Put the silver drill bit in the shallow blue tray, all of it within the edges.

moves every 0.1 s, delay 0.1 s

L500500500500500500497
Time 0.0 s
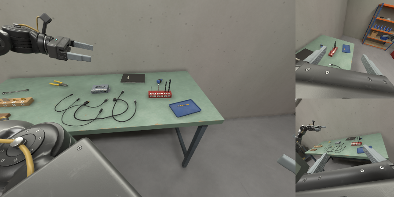C539 R580561287446507584584508554110e640595186 L444540376592529526526504404110e363554302

L503502502500499500500
L508505504500498501491
L516511508499496503500
L524517513498494504490
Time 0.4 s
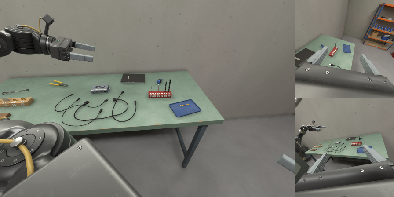C539 R580561287446507584584508554110e640595186 L446542377591530528528505404101e363554303

L531523518497492505500
L537527522497490505490
L541530524497489506500
L544531524497488506490
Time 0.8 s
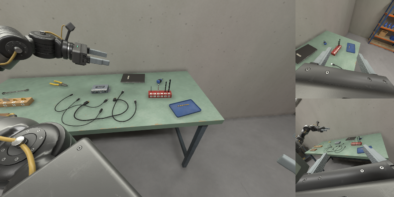C539 R580561287446507584584508554110e640595186 L458551385586537536538503407081e365553310

L544532524496488506500
L544532524496488506491
L543532524496488506500
L544531524496488506490
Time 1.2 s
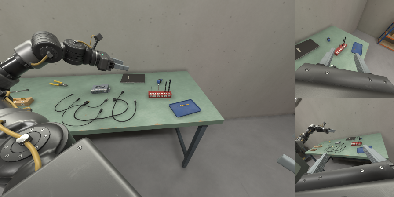C539 R580561287446507584584508554110e640595186 L475563394576546547551502414062e373551325

L543531524495488506500
L543531524495488506490
L543533524495488506500
L543532524495488505493e555505545
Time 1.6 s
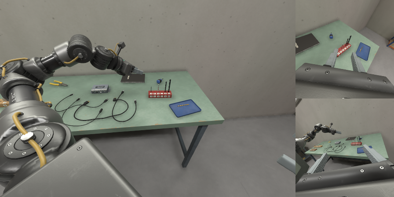C539 R580561287446507584584508554110e640595186 L492575403564554554564501423042e388552345

L541533524494487505500
L539533523494487505495
L534536521494488505500
L528536520495489504500
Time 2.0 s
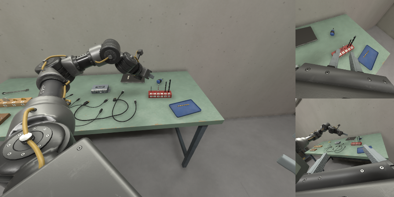C539 R580561287446507584584508554110e640595186 L507588412551563559575500434030e409554360

L519531516496490504500
L511524511497493503500
L505515506498496501500
L501509503499498500500
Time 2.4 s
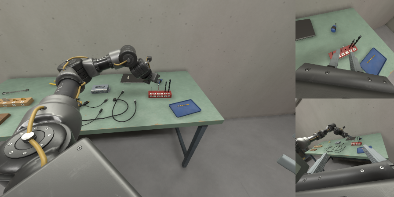C539 R580561287446507584584508554110e640595186 L514599418542568560582500443030e424558367

L500503501499498500500
hold
L500499500500500500500
L500500500
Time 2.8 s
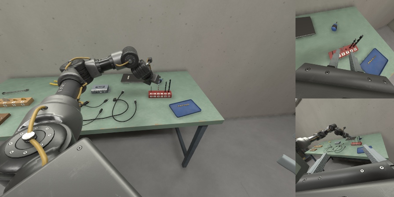C539 R580561287446507584584508554110e640595186 L515601418540569560583500445030e426559367

hold
L500502501
L503508505
L505517510
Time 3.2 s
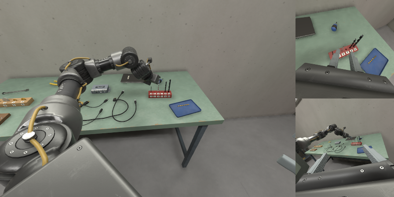C539 R580561287446507584584508554110e640595186 L515601419541568560583500444030e426559367

L508526515
L509532518
L509530518
L508526516
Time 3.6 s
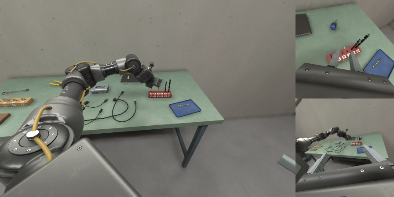C539 R580561287446507584584508554110e640595186 L518611424541569560583500444030e428563368

L507519512
L506513509
hold
L501502502
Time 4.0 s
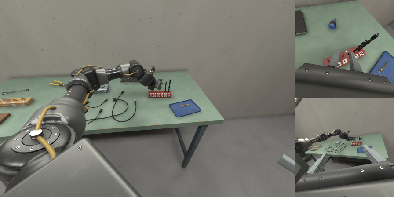C539 R580561287446507584584508554110e640595186 L520619429541569560583500444030e432567368

hold
L499500500500500501470
hold
hold
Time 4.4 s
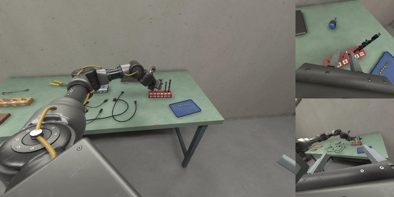C539 R580561287446507584584508554110e640595186 L520619429540569560583500444030e432568368

hold
hold
hold
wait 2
L500493500e500494501
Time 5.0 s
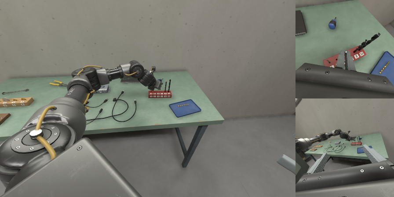C539 R580561287446507584584508554110e640595186 L520619429540569560583500444006e433568368

L500486500e499490502
L500479499
L500478499
L500479499
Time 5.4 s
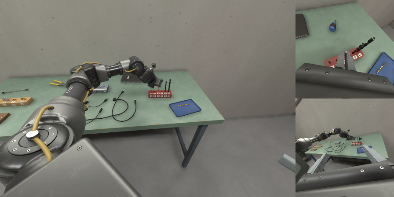C539 R580560287446507584584508554110e640594186 L520613429540569560583500444006e433564369

L500483500
L500490500
L500495500
L500499500
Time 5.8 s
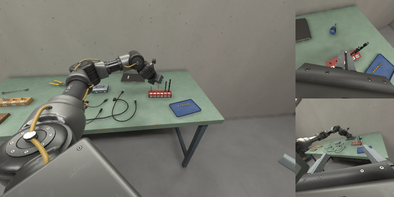C539 R580560287446507584584508554110e640594186 L520607429540569560583500444006e433561369

hold
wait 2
L502500497497496495500
L505500495493492491500
L508501491488488485500
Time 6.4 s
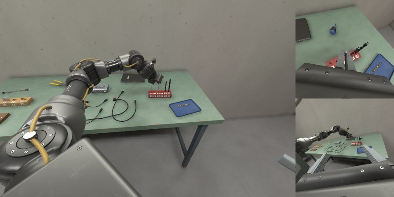C539 R580560287446507584584508554110e640594186 L521607429541569560584498445006e433561369

L512501488484485482500
L515502485481481479500
L517503483479479479500
L519504481478478479500
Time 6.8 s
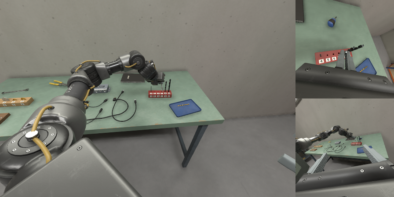C539 R580560287446507584584508554110e640594186 L525607425545570555589470466006e435563369

L520505479477478479500
L520505479476477480500
L521505478476477481500
L521506478475477482500
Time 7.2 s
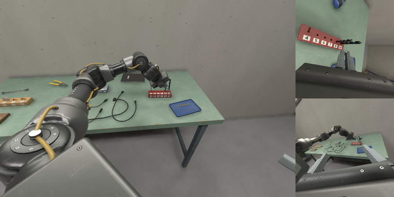C539 R580560287446507584584508554110e640594186 L532609417550573547580441506006e439567370

L522506477475477482500
L522506478474476483500
L521506478475476485500
L521507477474476486500e517509499
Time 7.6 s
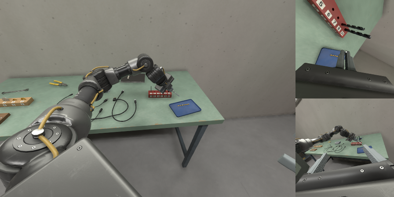C539 R580560287446507584584508554110e640594186 L541611408554575539556434550006e445571370

L521508477474475487500e517508499
L522510478473475487500
L521512478473475488500
L520513479473475490500
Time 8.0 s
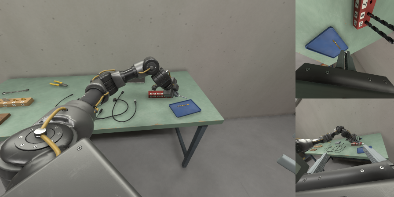C539 R580561287446507584584508554110e640595186 L549615400556577531522450584006e452575369

L519515479473475491500
L518517481476477492500
L515517484479480494500
L510514488485485496500
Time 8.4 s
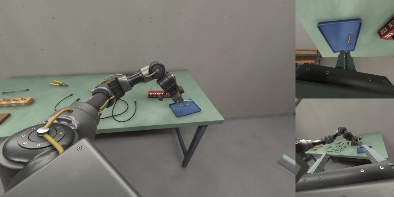C539 R580561287446507584584508554110e640595186 L557621392557579522487482598006e459581368

L507509492490490497500
L503506496495494498500
L502502498497497499500
hold
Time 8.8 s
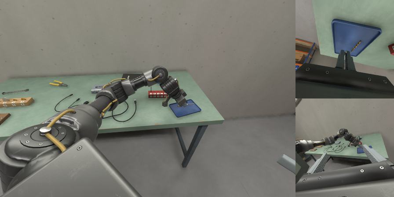C539 R580561287446507584584508554110e640595186 L560625388558580518471499596006e462585366

hold
hold
L499507500
L499514500
